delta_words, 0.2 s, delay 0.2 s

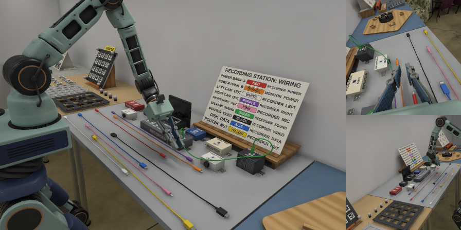R 29 443 820, 49 66 -57, -76 0 -65, 18. Base. Camera 533, 1 37 93, 100 -3 0

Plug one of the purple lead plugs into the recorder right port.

R right 5 down 43 away 3 tipaway 0 B500500500
